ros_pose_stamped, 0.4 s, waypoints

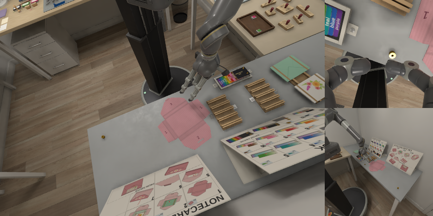R 408 -157 879, 1 1 -100, -25 -97 -1, 22, tips 0 -25 158, 30 125 157, 0 20 160, -30 124 157. Base. Camera 562 -574 1516, -35 26 -90, 81 57 -16
pose: {position: {x: 0.4081, y: -0.1571, z: 0.8794}, orientation: {x: -0.992, y: 0.126, z: -0.002, w: 0.005}}
gripper: {position: 0.0217}
thumb: {thumb_x: 0.0000, thumb_y: -0.0247, thumb_z: 0.1581}
index: {index_x: 0.0303, index_y: 0.1246, index_z: 0.1571}
middle: {middle_x: 0.0000, middle_y: 0.0203, middle_z: 0.1599}
ring: {ring_x: -0.0303, ring_y: 0.1245, ring_z: 0.1570}
base: {forward: 0.0000, left: 0.0000, turn_left: 0.000}

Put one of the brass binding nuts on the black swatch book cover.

pose: {position: {x: 0.3901, y: -0.1744, z: 0.8667}, orientation: {x: -0.930, y: 0.367, z: 0.000, w: 0.001}}
gripper: {position: 0.0136}
thumb: {thumb_x: 0.0000, thumb_y: -0.0214, thumb_z: 0.1571}
index: {index_x: 0.0303, index_y: 0.1245, index_z: 0.1572}
middle: {middle_x: 0.0000, middle_y: 0.0172, middle_z: 0.1590}
ring: {ring_x: -0.0303, ring_y: 0.1239, ring_z: 0.1577}
base: {forward: 0.0002, left: 0.0000, turn_left: 0.000}
